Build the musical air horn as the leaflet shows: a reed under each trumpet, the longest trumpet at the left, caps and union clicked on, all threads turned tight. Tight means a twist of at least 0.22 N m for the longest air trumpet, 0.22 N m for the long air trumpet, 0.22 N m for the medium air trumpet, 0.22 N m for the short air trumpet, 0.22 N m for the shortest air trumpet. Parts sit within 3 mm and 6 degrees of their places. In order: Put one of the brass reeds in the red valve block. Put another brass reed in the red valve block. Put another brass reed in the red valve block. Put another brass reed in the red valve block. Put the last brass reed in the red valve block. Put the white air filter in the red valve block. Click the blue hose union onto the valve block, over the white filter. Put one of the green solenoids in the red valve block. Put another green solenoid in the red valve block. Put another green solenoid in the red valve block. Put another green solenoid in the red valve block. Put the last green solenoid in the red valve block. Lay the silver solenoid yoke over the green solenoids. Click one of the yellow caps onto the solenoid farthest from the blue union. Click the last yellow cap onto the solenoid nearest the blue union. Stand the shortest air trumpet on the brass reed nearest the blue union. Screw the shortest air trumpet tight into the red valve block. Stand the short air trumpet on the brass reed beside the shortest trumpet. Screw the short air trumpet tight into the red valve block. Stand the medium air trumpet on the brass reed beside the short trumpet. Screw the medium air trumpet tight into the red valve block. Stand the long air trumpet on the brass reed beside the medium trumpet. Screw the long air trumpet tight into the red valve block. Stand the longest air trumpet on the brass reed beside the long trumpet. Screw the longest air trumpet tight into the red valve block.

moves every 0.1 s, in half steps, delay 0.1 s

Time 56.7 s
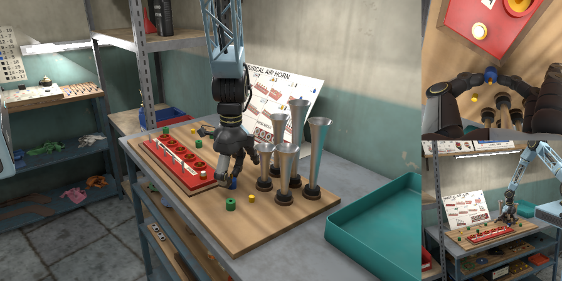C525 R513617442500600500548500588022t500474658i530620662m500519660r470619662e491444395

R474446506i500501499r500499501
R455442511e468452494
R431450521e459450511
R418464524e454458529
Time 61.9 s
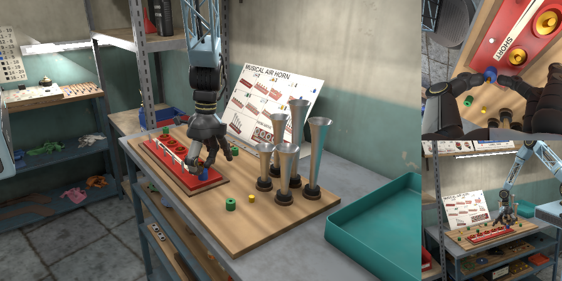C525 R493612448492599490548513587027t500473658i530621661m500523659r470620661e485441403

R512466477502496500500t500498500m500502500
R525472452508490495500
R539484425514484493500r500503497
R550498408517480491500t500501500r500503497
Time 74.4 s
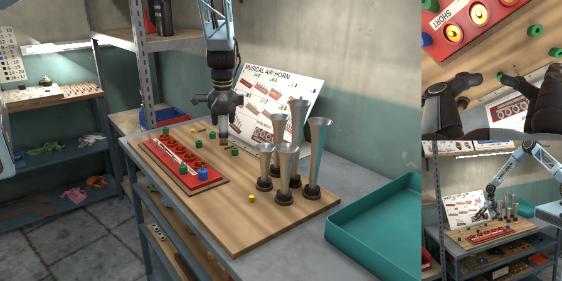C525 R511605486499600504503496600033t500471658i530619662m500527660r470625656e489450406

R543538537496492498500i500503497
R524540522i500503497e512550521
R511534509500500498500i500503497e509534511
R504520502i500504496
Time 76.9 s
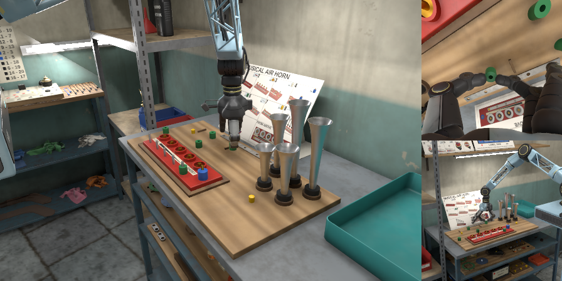C525 R515609492500600501501499600016t500477658i530612667m500517660r470614666e490459412

R425454467498530500500i500492505m500492497r500492505
R415462464498538500500i500492505r500494504e454424501
R411470462500542502500t500506497i500492505r500494503
R411476460500544502500i500493504r500494503
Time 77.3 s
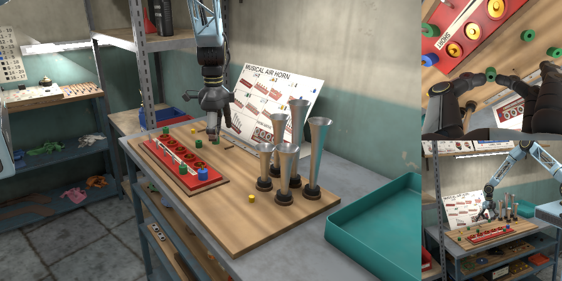C525 R498601484501600501527499596016t500477658i530603673m500517660r470606671e481442413

R411482460498544502500
R407490461498546502500r500494503
R411498460498544500500i500498501r500494503
R419504464498538500500
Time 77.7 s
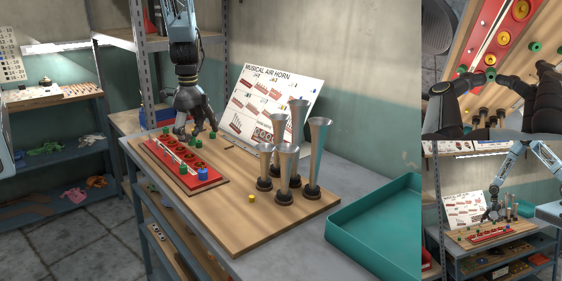C525 R479599476501600501557499582016t500478658i530598675m500517661r470599675e467430418

R434512471498530502500r500496502
R457520481498518502500
R477522490500508500500
R490512497500502500500
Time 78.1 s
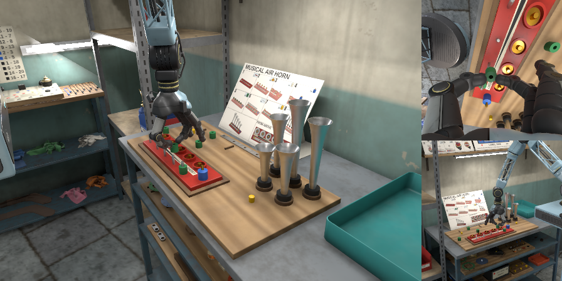C525 R469603471500600500569500572016t500478658i530597676m500517661r470595676e459428424

R498502498
hold
hold
hold
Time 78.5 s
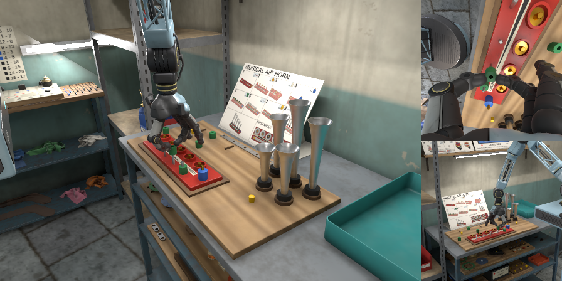C525 R468603471500600500569500572016t500478658i530597676m500517661r470595677e459428424

R500502500502500498500
R500504500504500498500
R498504500504500498500
R500506498504500498500
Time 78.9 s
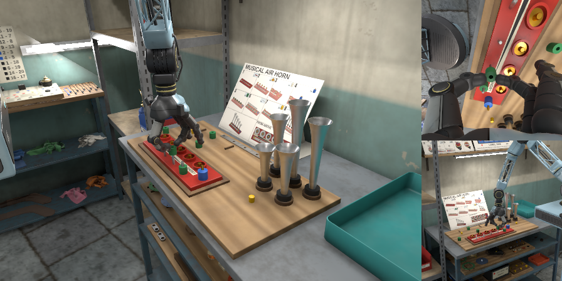C525 R468604472501600502569498572016t500478658i530597676m500517661r470595677e458428425

R500510498
R498518498
R500524500
R500530500
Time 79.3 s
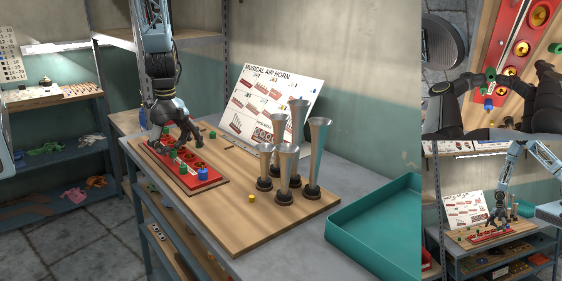C525 R468607471502600503569496572016t500478658i530597676m500517661r470595677e457430428

R500530500
R500526498
R500518500
R500510500
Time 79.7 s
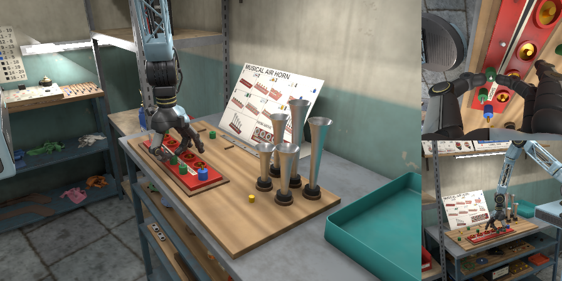C525 R468613471502600503569496572016t500478658i530597676m500517660r470595677e458434432

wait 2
Rt500502499m500495498
Rt500500501m500499500
R500500500t500499500m500501500
R500498500t500499500
R502488502t500498500m500502500e505492490
R504478506500498500500t500497500i500505497m500504500r500505497e507486481
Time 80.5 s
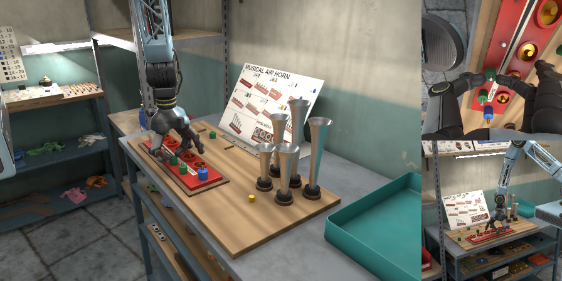C525 R468612471502600503569496572018t500477658i530597676m500518660r470595677e458434431

R512472521500492500500t500495500i500515491m500507500r500517491e511488479
R517474541500482500500t500494500i500516490m500508500r500517491e519498479
R529480564502466498500t500496500i500516489r500516490e535514479
R536490578504452498500i500514490r500511492
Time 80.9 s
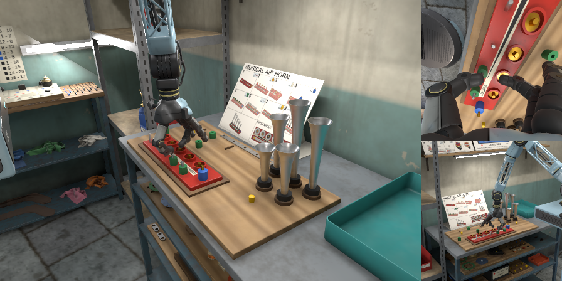C525 R472607480503600504558495581031t500471658i530613666m500526660r470612667e462434427

R538496579504444498500i500511492r500509493
R538502579504442498500r500508493
R536508578506442500500i500502498r500506495
R536514576506444500500r500504496
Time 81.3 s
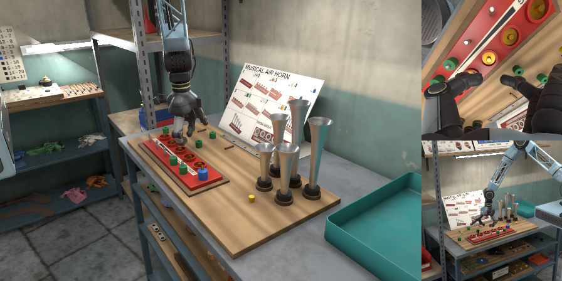C525 R480607497501600507519493598033t500470658i530623659m500527660r470621660e474444424

R535520572506448500500i500503498r500505496
R531526566506456500500i500504496
R521530547504470500500i500502498r500503497
R512530527504486500500i500501499r500501499
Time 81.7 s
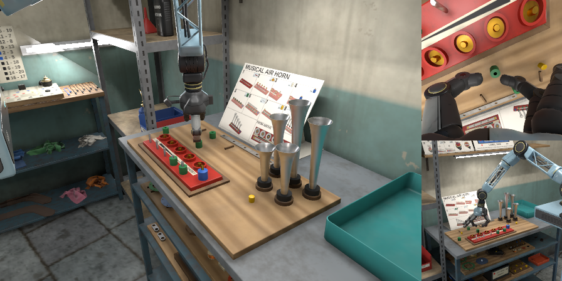C525 R486612510498600509487491599033t500470658i530625657m500527660r470625657e482459425

R503518512
hold
hold
R500498498500498500500
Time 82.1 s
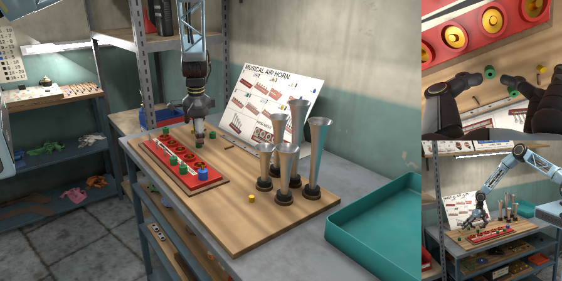C525 R487614512498599511485489598033t500470658i530625657m500527660r470625656e483461426

hold
R500500500500500500500
R500502500t500502500m500498500
R500512500t500505500m500495500
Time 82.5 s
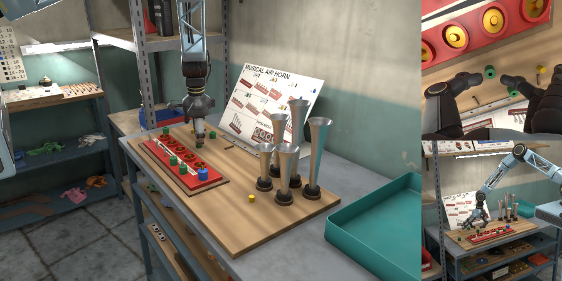C525 R487614512498599510485489598033t500470658i530625657m500527660r470625657e483461425

R502522500t500505500m500495500
R502522500t500504500m500495500
R500514500t500503500m500495500
R500506500t500503500m500495500
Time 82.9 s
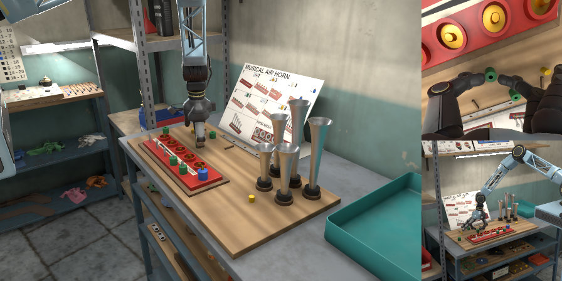C525 R487619512498599510485490598022t500475658i530625657m500521660r470625657e483464427

Rt500503500m500495500
Rt500499499m500498499
Rt500501498i500497503m500496497r500496503
Rt500503498i500493506m500493496r500493506
Rt500504498i500493506r500493506
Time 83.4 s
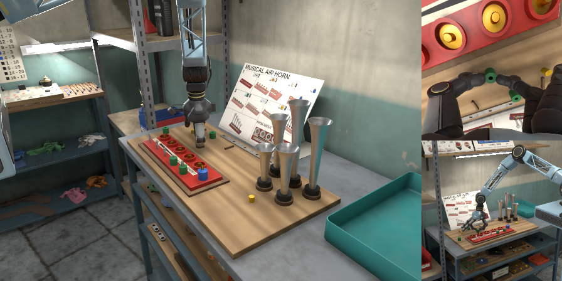C525 R487619512498599510485489598018t500476658i530622659m500518659r470622659e483464427

Rt500503499i500492506m500496499r500492506
R500498500i500492506r500492506
R500484498i500493505r500492505e501490492
R496466496t500504499i500494504m500496499r500493505e499476486
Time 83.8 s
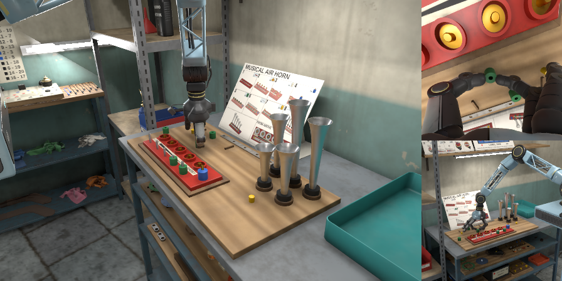C525 R487618512498599510485489598017t500477658i530613667m500517660r470612667e483463426

R485452487500502500500m500495499r500495503e493458482
R472444476t500504499i500496503m500494498r500495503e484442479
R455444459500506500500t500505498i500494503m500493497r500494503e474428480
R440450444500508500500t500506497i500494504m500492496r500493504e465420481
